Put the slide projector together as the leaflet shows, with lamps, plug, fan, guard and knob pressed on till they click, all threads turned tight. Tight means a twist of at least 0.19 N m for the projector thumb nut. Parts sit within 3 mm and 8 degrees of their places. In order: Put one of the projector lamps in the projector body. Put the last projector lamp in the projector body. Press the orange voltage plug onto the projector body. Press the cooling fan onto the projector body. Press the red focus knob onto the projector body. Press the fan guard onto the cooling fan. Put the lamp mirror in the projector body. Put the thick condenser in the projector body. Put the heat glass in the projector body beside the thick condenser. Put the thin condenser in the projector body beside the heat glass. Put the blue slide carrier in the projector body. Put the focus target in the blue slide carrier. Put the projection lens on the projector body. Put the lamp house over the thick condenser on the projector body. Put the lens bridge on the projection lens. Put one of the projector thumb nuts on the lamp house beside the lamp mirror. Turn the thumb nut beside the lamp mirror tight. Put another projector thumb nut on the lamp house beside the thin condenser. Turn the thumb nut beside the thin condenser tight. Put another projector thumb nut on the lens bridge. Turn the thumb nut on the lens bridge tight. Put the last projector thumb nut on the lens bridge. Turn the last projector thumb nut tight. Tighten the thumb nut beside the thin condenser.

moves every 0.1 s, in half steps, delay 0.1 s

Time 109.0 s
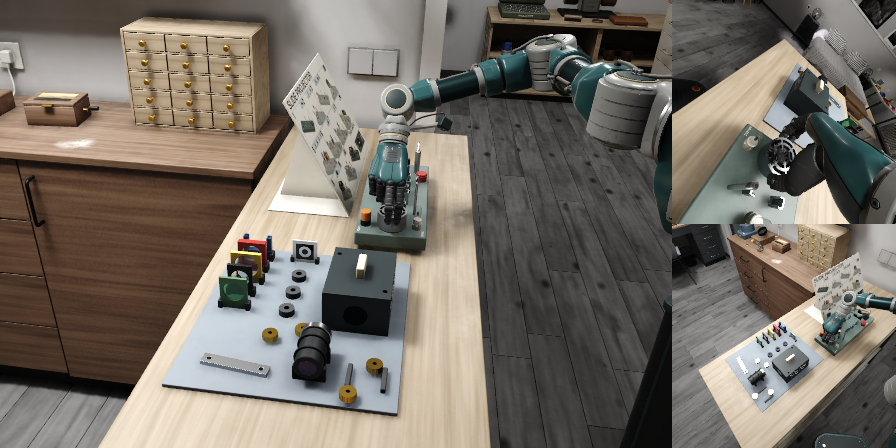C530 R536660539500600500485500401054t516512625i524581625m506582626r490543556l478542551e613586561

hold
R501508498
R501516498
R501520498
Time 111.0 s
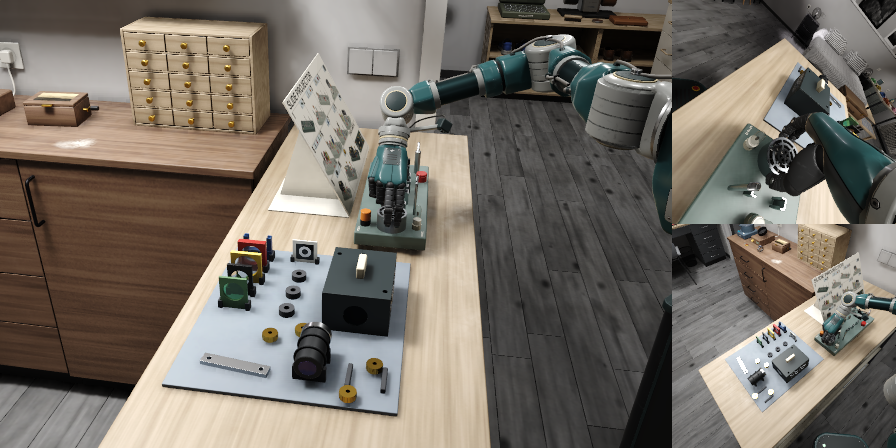C530 R536659539500600500484500401058t517510625i524582626m506583626r490543556l478542551e613586561

Rt499499500i500502500m500502500
Rt499494500i500506500m500506500r500499501l500499501
Rt499491500i500508500m500508500r500499502l501498504
Rt499494500i500506500m500505500r500498506l500499503
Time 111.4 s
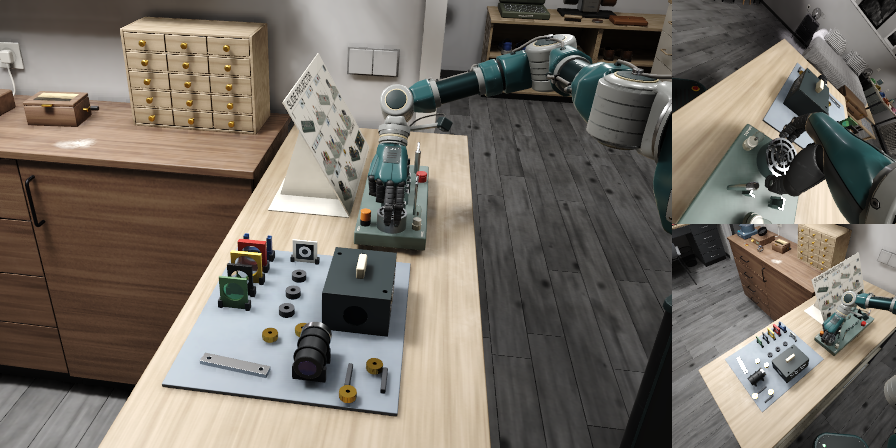C530 R536659539500600500485500401071t516503625i524589626m506590626r490542557l478541553e613586561

Rt499498500i500502500m500501500r500499504l501498506
R502502497r500497504l500499503
Rt499501500r500498504l500500503
R501500498l500500502
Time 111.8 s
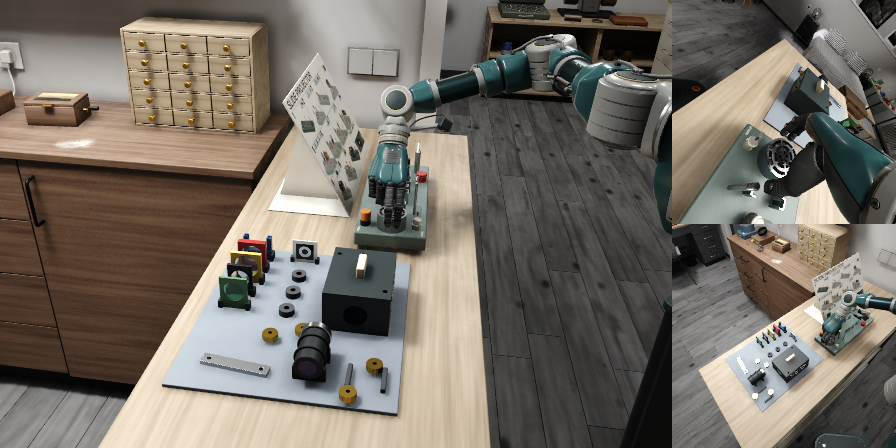C530 R537660539500600500485500401072t515503625i524590626m506590626r490539562l478540557e613586561

hold
Rr500501501
R500488497r500501501l501500501
R501466498r500501501
R493444492t500503500i500495500m500495500r500501501
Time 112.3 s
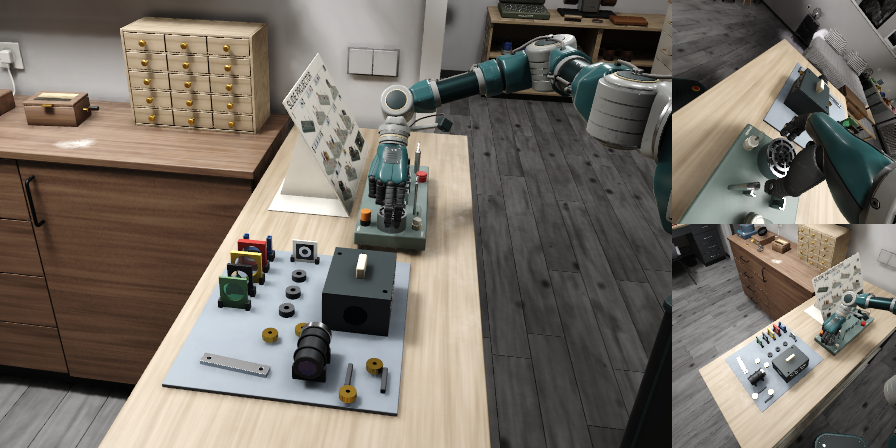C530 R536658539500600500485500401072t515503625i524590626m506590626r490540565l478540559e614585561

R481428483t500509500i500490500m500489500
R457436464t500509500i500489500m500488500l500499501
R429460448t500509499i500489499m500488499
R412480438t500509499i500488499m500487499
